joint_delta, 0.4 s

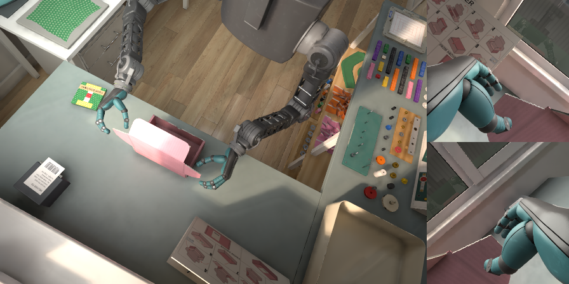R joints 28 50 -43 109 5 -30 129, 631 -160 960, 50 80 -33, 85 -53 1, 49, tips 15 15 124, 21 79 126, 4 79 125, -12 79 122. L joints -4 13 -11 125 -9 -46 97, 568 172 958, 71 -62 -34, -66 -75 -1, 50, tips 15 -15 124, 21 -79 125, 3 -79 125, -12 -80 122. Torso joints 399. Base. Camera 768 240 1814, -35 -12 -93, -61 78 13

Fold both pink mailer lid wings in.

R514475487478496501491482t500509500i500490500m500491500r500491500 L523501472474459497543484t500492500i500509500m501507500r500509500 B500500500
